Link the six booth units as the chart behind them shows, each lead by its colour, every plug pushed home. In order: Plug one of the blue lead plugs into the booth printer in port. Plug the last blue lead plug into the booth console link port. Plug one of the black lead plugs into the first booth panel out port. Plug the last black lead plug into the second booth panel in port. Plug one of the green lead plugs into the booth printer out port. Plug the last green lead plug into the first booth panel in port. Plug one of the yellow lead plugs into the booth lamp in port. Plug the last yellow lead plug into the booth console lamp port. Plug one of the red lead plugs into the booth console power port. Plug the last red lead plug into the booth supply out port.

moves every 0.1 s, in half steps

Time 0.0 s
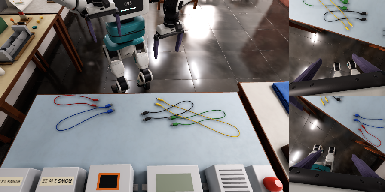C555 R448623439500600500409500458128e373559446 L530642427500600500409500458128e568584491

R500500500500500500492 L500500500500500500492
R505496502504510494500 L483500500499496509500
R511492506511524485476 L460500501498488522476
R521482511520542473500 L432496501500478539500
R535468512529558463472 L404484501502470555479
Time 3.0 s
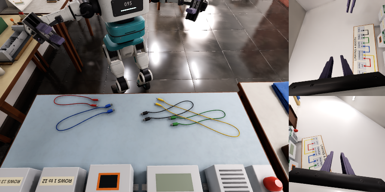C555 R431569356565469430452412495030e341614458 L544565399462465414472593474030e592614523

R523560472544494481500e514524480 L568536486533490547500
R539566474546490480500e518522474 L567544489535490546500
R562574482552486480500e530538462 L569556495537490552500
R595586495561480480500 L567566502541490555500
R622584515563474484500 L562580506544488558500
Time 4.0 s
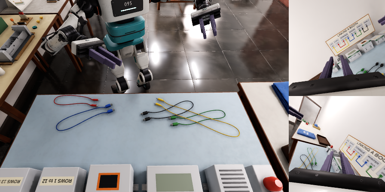C555 R474601361582513444452461421030e366632435 L571597402493509401409540510030e596611538

hold
R499498498500500500500
hold
R500500500
B503500497
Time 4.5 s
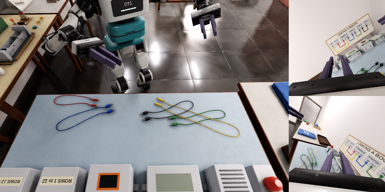C555 R474601361582513444452461421030e366632435 L571597402492509401409541510030e596611539

B511500490
L499502498 B523500480
R499504496 L500504494 B534499470
L500504494 B543498461
B550498454
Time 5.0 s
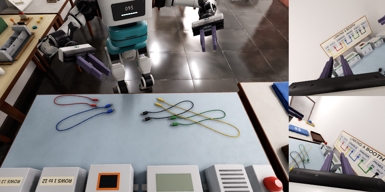C555 R461601345575513435444461427030e363632431 L562597374482509402411541520030e601611513

B557498449
R499500498 L499502498 B561497445
B563496442
B564496442
R498500501 L498498501 B562497444
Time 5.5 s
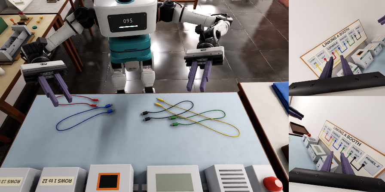C555 R431601316559513421429461441030e354632422 L537597322461509408417541539030e605611450

B558497447
B552497452
B545498458
B537499466
R503498501 L503498503 B527500475
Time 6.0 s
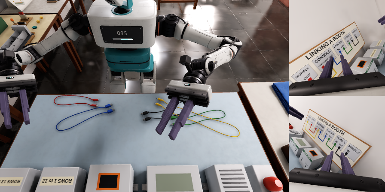C555 R405601299546513412421461453030e346632416 L510597288446509416425541552030e598611399

R503498501 L503498503 B516500485
R503498503 L504496505
hold
hold
hold
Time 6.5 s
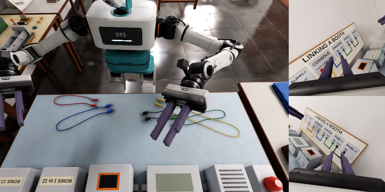C555 R403601298544513411420461454030e345632415 L508596286445509417426541553030e596611393

L499502498
hold
hold
R514522518512492504500
R530548538524482508500
R543572556536472514500
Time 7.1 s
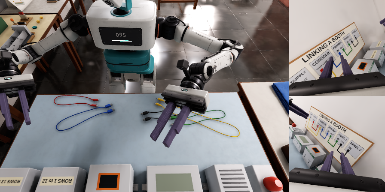C555 R406606302549523416424464446030e344630416 L508597285445509417426541553030e596611393

R555590569545464521500
R558596576546460529500
R558598578544458535500
R556596577541458538500
R555594575536456542500
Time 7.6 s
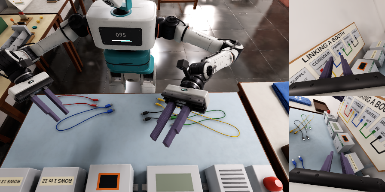C555 R422632323560566455460477411030e348627407 L508597285445509417426541553030e596611393

R554592573531456546500
R552590572525456548500
R549588571520456550500
R548586569513454551500
R548584567509454550500e563490441
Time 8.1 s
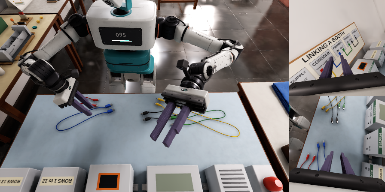C555 R436657343532595494510490401030e362626389 L508597285445509417426541553030e596611393

R548582567504456548500e558466445
R547580565501462540500e555470453
R546576564498472529500
R538562554499486513500
R529546540
